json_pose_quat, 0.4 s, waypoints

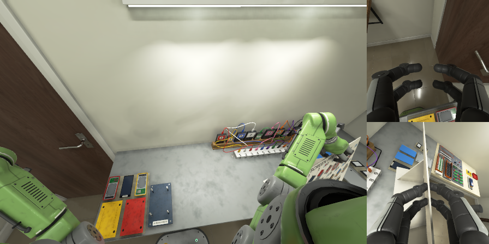R 293 -717 322, -22 -71 -67, -86 -18 48, 0, tips 18 -5 145, 18 7 146, -18 7 145, -18 -5 146. L 360 591 330, 16 62 -77, 97 -26 0, 20, tips 18 18 130, 18 -18 130, -18 -18 131, -18 18 131. Base. Camera 113 -12 801, 71 -11 -69, -15 -99 0
{"right": {"position": [0.293, -0.717, 0.322], "rotation": [0.390, 0.761, -0.506, 0.115], "gripper": 0.000, "thumb": [0.018, -0.005, 0.145], "index": [0.018, 0.007, 0.146], "middle": [-0.018, 0.007, 0.145], "ring": [-0.018, -0.005, 0.146]}, "left": {"position": [0.360, 0.591, 0.330], "rotation": [0.209, -0.746, -0.572, -0.270], "gripper": 0.020, "thumb": [0.018, 0.018, 0.130], "index": [0.018, -0.018, 0.130], "middle": [-0.018, -0.018, 0.131], "ring": [-0.018, 0.018, 0.131]}, "base": [0.000, 0.000, 0.000]}

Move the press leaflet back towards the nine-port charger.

{"right": {"position": [0.294, -0.718, 0.322], "rotation": [0.391, 0.762, -0.504, 0.113], "thumb": [0.018, 0.024, 0.126], "index": [0.018, -0.035, 0.114], "middle": [-0.018, -0.033, 0.115], "ring": [-0.018, 0.035, 0.113]}, "left": {"position": [0.361, 0.590, 0.330], "rotation": [0.207, -0.743, -0.576, -0.271], "thumb": [0.018, 0.017, 0.130], "middle": [-0.018, -0.018, 0.130]}, "base": [0.003, 0.114, 0.001]}
